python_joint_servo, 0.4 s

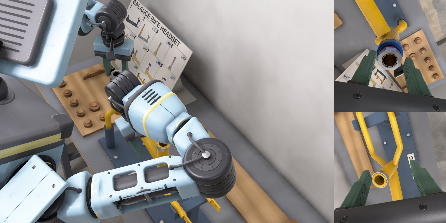R joints 135 45 -97 133 -86 101 16, 382 -219 335, 18 -27 -95, -92 31 -26, 65. L joints 120 20 -83 90 -85 99 -80, 510 62 342, 1 -1 -100, -50 86 -1, 46. Torso joints 427. Base. Camera -160 -758 1276, 51 46 -73, 68 -73 2
right.servo_j([2.360, 0.786, -1.701, 2.328, -1.493, 1.759, 0.282])
right.gripper.move(0.065)
left.servo_j([2.099, 0.351, -1.443, 1.566, -1.480, 1.725, -1.388])
left.gripper.move(0.046)
torso.move(0.427)
base.move(0.000, 0.000, 0.000)

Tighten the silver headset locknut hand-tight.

right.servo_j([2.361, 0.783, -1.700, 2.328, -1.492, 1.760, 0.285])
left.servo_j([2.167, 0.439, -1.378, 1.708, -1.458, 1.745, -1.325])
